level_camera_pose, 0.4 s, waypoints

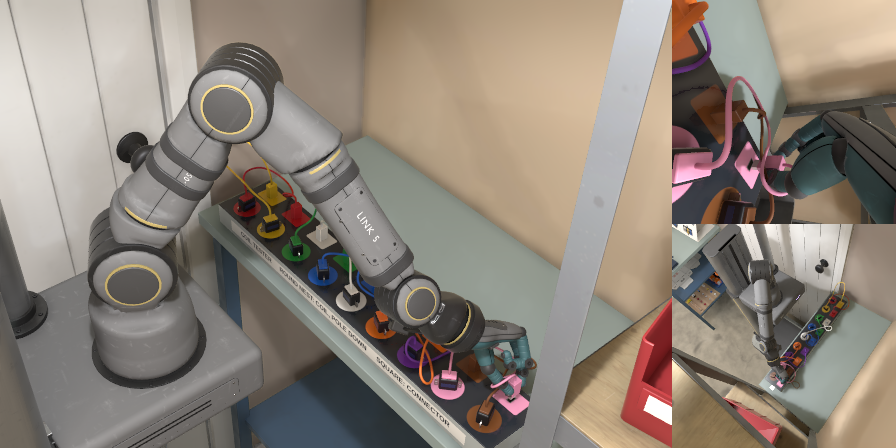R 240 906 751, 35 86 -36, 83 -11 55, 3, tips 12 28 104, 15 50 106, 5 38 53. Base. Camera 1838, 1 65 76, 100 -1 0
R560726438535586464583489555003t500500500i500500500m500500500 B500500500

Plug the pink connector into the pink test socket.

R560728438536586464583489555000t502514495i501485495
